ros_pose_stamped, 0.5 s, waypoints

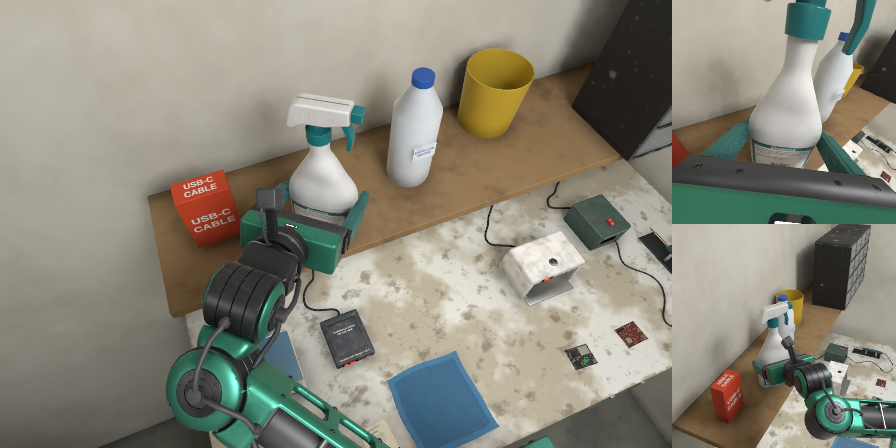R 783 166 1372, 69 -59 -42, -65 -76 0, 103. Camera 380 297 1917, 52 -18 -83, -37 -93 -2
pose: {position: {x: 0.7826, y: 0.1658, z: 1.3717}, orientation: {x: 0.791, y: -0.293, z: 0.504, w: 0.185}}
gripper: {position: 0.1033}

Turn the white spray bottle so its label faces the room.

pose: {position: {x: 0.7818, y: 0.1659, z: 1.3826}, orientation: {x: 0.792, y: -0.293, z: 0.503, w: 0.185}}
gripper: {position: 0.1030}
